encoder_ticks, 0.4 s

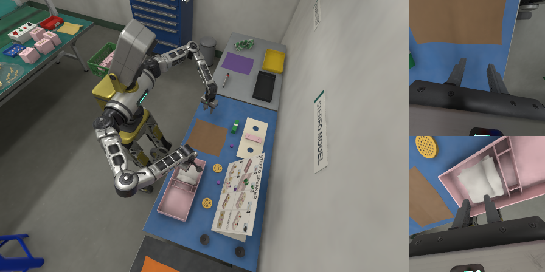R joints 92 46 -104 107 -90 71 -106, 430 -160 928, 3 12 -99, -23 -97 -13, 28. L joints 94 63 -113 110 86 -71 -57, 399 296 892, -1 0 -100, -97 23 1, 43. Torso joints 439. Base. Camera 571 -568 1932, -10 53 -84, 95 31 8
3100,2572,864,3267,1025,2852,839,28,3122,2769,759,3296,3021,1235,1403,43,439,0,0,2048

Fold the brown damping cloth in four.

3101,2455,835,3236,992,2834,1126,30,3036,2601,750,3135,3012,1322,1562,43,436,0,0,2048
